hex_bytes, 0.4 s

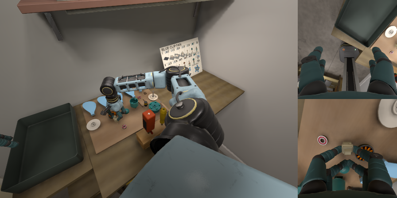R -182 556 417, 0 100 0, -90 0 43, 17, tips 19 -17 129, 19 17 131, -19 4 126, -19 -5 126. L -425 319 90, 0 100 0, 47 0 88, 112, tips 19 66 131, 19 -66 131, -19 -66 131, -19 66 131. Base. Head -62 45. Camera 1399, 0 71 71, 100 0 0

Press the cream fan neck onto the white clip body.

6785896B97FC8008E0F92800800800800800800800800800800800800800800800800800800000800800800800800800800800800800800800800800800800800
